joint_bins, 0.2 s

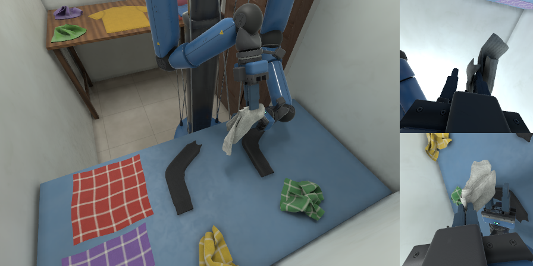R joints -39 -7 139 -22 -106 118, 395 -63 1034, 53 -4 -85, -85 -1 -53, 6. L joints -14 -4 73 105 -81 66, 364 -73 931, 0 -98 19, 100 0 0, 33. Torso joints 739. Base. Camera 718 -380 1444, -55 25 -79, 39 92 2

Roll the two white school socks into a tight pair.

128 128 128 128 128 128 19 128 130 126 128 128 128 36 128 128 128 128
